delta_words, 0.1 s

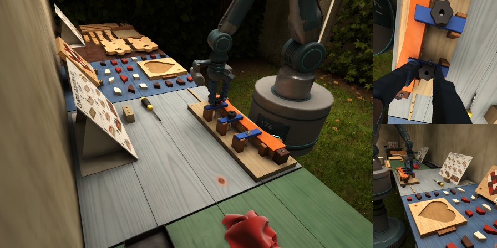R 130 485 868, 0 100 0, -91 1 -41, 35. Base. Camera 597, 2 58 82, 100 -3 0

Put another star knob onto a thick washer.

R down 3 away 8 cw 30 close 35 B500500500
